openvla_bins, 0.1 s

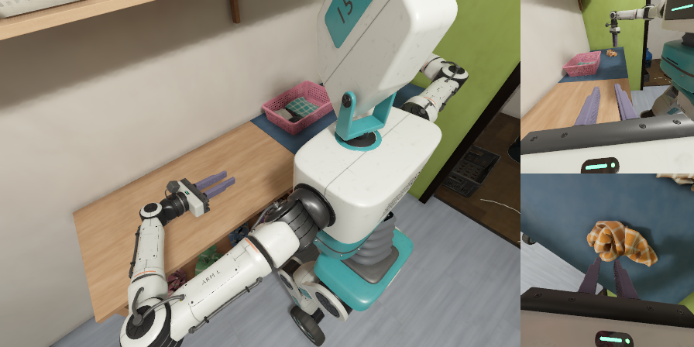R 607 -405 1183, 11 59 80, 34 -78 53, 29. L -112 16 794, 70 -40 59, 71 49 -51, 33. Base. Camera 773, -9 -66 -75

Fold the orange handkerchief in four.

134 133 136 126 128 129 58 128 128 128 128 128 128 65 128 128 128
